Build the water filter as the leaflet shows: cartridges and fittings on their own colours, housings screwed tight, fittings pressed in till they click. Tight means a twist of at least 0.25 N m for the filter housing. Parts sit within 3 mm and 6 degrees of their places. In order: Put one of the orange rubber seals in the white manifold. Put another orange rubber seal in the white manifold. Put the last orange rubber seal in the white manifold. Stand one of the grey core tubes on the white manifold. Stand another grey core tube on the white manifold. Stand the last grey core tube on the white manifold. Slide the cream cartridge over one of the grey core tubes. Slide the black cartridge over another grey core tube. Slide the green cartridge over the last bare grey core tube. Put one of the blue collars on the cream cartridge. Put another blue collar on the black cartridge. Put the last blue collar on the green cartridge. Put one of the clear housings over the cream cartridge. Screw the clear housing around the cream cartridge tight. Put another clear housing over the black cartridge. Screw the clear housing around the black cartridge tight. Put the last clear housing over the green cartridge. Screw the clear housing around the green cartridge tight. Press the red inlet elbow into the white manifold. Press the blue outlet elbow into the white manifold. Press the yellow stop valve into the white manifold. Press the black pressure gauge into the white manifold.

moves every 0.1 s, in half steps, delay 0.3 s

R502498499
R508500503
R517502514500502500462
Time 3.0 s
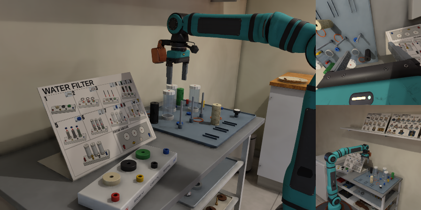C517 R523558532500600500442500419110

R539510532500514500500
R565518554500530500500
R586524571500554500500
R600526582500580500500
R600528584502598499500
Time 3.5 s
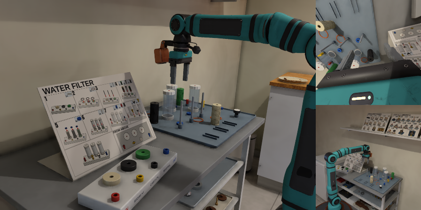C517 R527559536500600500438500421076

R597526581502608499500
R590524575501610497500
R588524572501610497500
R590526575501608497500
R596528579502608499500
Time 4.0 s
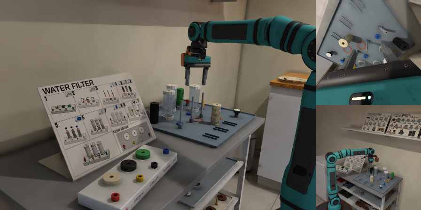C517 R548566554499600500402499478072

R601536585502598499500
R607548587501584497500
R593576576501556497500
R567606555501530497500
R536626530
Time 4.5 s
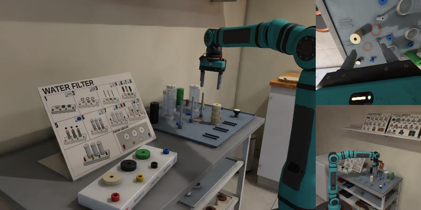C517 R570573573499600500418499557072

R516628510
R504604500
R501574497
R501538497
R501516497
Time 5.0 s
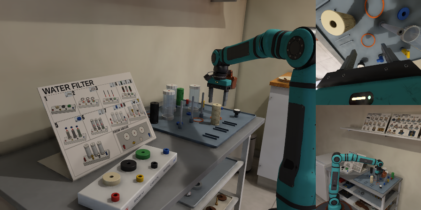C517 R581598583500600499430500571072

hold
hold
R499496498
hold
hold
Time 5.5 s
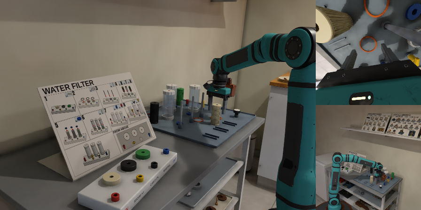C517 R581606583500600500430500571072

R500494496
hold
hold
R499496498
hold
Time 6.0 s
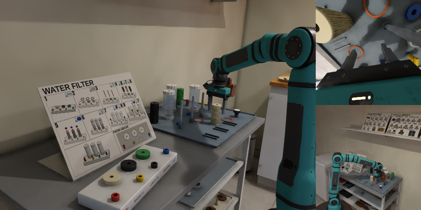C517 R581605583500600500430500571072

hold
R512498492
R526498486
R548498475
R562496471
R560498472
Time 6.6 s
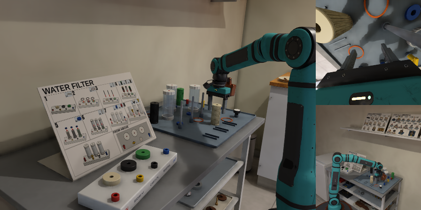C517 R581605583500600500430500571072

R545498479
R523498487
R510498493
hold
hold
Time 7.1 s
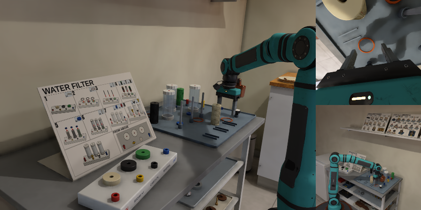C517 R593605578500600500430500571072

hold
R499508498
R501520497
R501534497
R501540497
R501536497
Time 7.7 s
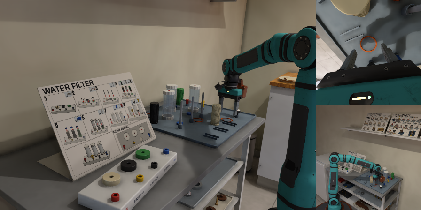C517 R594606577500600500430500571072

R501524497
hold
R499500498
R499498498
R499498498500500500479
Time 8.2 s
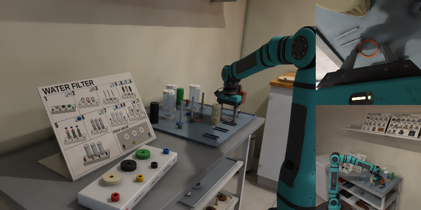C517 R594614577500600500430500571072

hold
hold
hold
R501492497
R501484497
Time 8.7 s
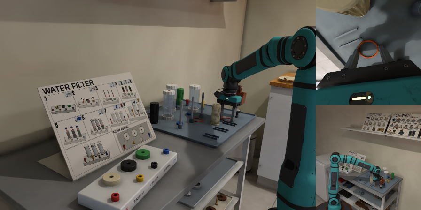C517 R594614577500600500430500571057

R501470497
R501454497
R501450497
R501456497
R499472498
hold
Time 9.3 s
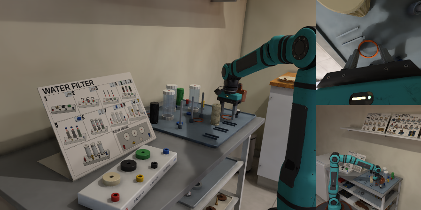C517 R594610577500600500430500571057

hold
R501498497
hold
hold
hold
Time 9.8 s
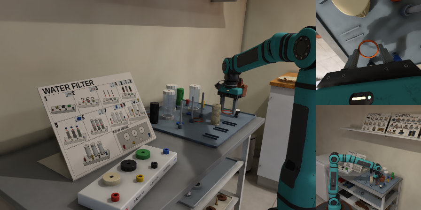C517 R594604577500600500430500571057

hold
R501498497
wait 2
R501484497
R501466497
R501434497
R497410493
R475402465
R449412433
R426444402500496500500
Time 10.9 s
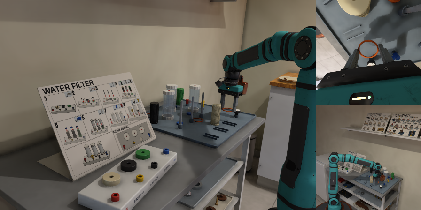C517 R594599577500600500430500571057

R415474387500494500500
R410500381498492501500
R409508379498490501500
R408512377499486503500
R408512377499484503500
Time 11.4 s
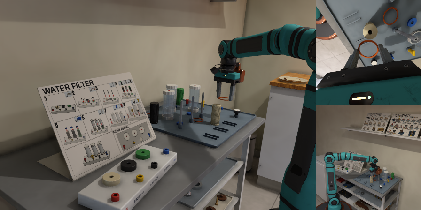C517 R583583562501600501429500570057

R406510378499480503500
R406510378498480501500
R406512378498478501500
R406512378499478503500
R406512378499476503500
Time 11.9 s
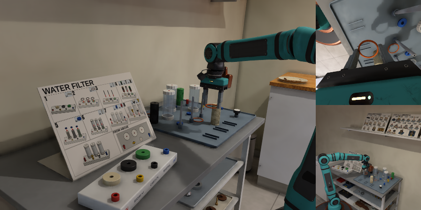C517 R562586535501600501422500562057

R408510377499474503500
R409512379498474501500
R407512380496474502500
R407512380496474502500
R406512378496474502500
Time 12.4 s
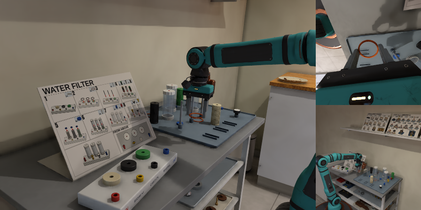C517 R541588507501600501412500547057

R406512378498474501500
R406510378498474501500
R406510378499476503500
R406512378497478503500
R406512378496480502500
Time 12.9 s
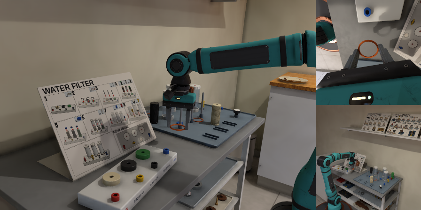C517 R520591480501600501404501528057

R406512378496480502500
R406512378498482501500
R406512378498484501500
R407512380498488501500
R410514381498490501500
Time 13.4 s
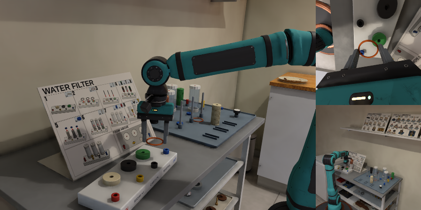C517 R499593453501600501401501511057

R416518391
R428522406498496501500
R449524433
R471522461
R488516484
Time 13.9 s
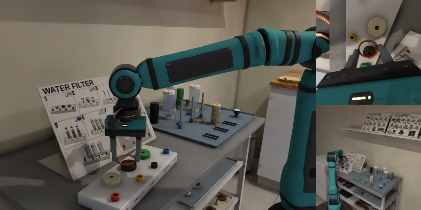C517 R479596426501600501400501502057

R497506495
hold
hold
hold
hold
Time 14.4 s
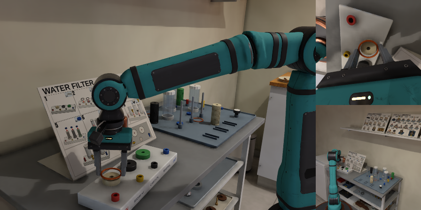C517 R471601416500600500400500501057

hold
R503498503
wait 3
R503502503
R503506503
R503510503
R503512501
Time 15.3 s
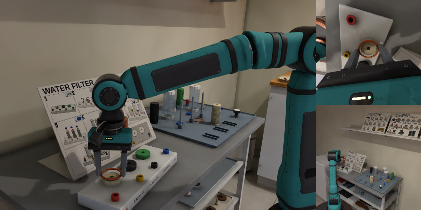C517 R472601416500600500400500501057

R502512499
R502512499
R503516501
R503516501
R503510501
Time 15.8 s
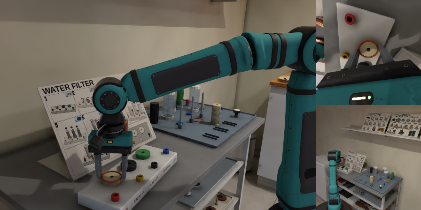C517 R472604417500600500400500501057

hold
hold
R503498501500500500515
hold
hold
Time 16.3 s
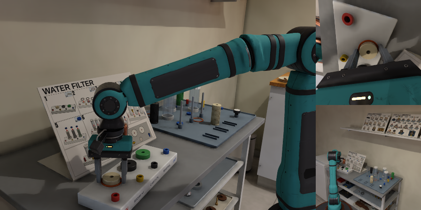C517 R472607417500600500400500501057

hold
R502496499
R502484499
R502466499
R503438501
R503412501
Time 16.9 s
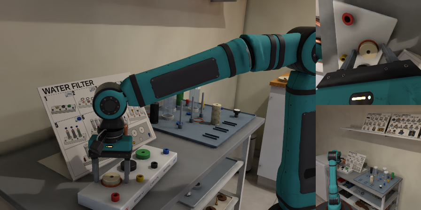C517 R472607417500600500400500501072

R503384501
R503364503
R504352514
R508354532
R514382573
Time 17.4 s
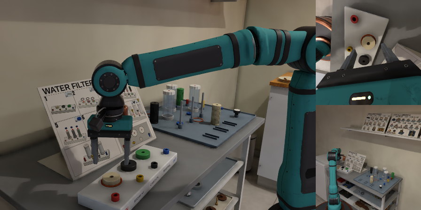C517 R472589417500600500400500501072

R519414612500498500500
R524448643500496500500
R527466653500494500500
R528474657500492500500
R527476659502490499500
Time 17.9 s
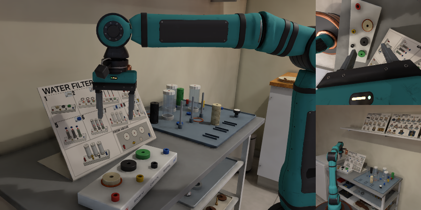C517 R474563431500600500400500500072

R527478659502490499500
R527480659503490501500
R527480659503488501500
R529478658502486499500
R527478657502486499500
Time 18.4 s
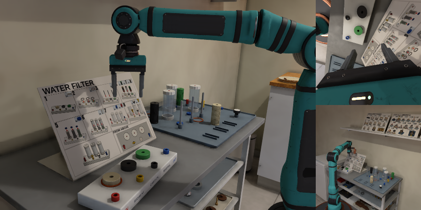C517 R479557467500600499400500493072

R527478657502486499500
R527478659503486501500
R527478659502486499500
R527478659502486499500
R527480657502488499500
